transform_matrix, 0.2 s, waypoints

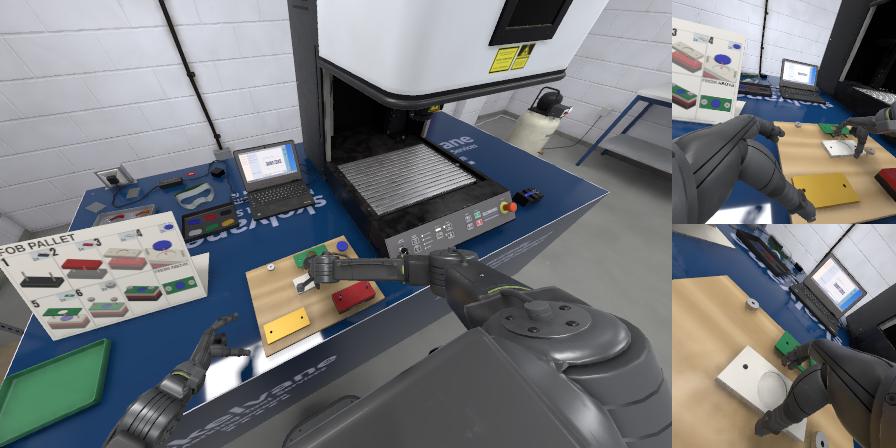R 510 -135 40, 0 0 -100, 100 3 0, 74, tips 13 -5 105, 20 83 106, 5 83 106, -8 34 55, -18 33 50. L 390 103 127, 11 -78 -61, -99 -14 0, 81, tips 13 11 103, 20 -89 104, 5 -89 105, -9 -34 56, -18 -32 50. Base. Head -26 47. Camera 124 -34 723, 61 -30 -73, -44 -90 0
right matrix: -0.027 1.000 0.000 0.510 1.000 0.027 0.002 -0.135 0.002 0.000 -1.000 0.040; gripper: 0.074; thumb: 0.013 -0.005 0.105; index: 0.020 0.083 0.106; middle: 0.005 0.083 0.106; ring: -0.008 0.034 0.055; little: -0.018 0.033 0.050
left matrix: 0.088 -0.990 0.112 0.390 -0.607 -0.142 -0.782 0.103 0.789 0.001 -0.614 0.127; gripper: 0.081; thumb: 0.013 0.011 0.103; index: 0.020 -0.089 0.104; middle: 0.005 -0.089 0.105; ring: -0.009 -0.034 0.056; little: -0.018 -0.032 0.050
base: 0.000 0.000 0.000
head: -0.453 0.821

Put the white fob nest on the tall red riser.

right matrix: -0.034 0.999 0.001 0.511 0.999 0.034 0.003 -0.134 0.003 0.001 -1.000 0.025; thumb: 0.013 -0.004 0.105; little: -0.018 0.033 0.049
left matrix: 0.088 -0.990 0.112 0.390 -0.608 -0.142 -0.781 0.103 0.789 0.001 -0.614 0.127; thumb: 0.013 0.010 0.103; little: -0.017 -0.032 0.051
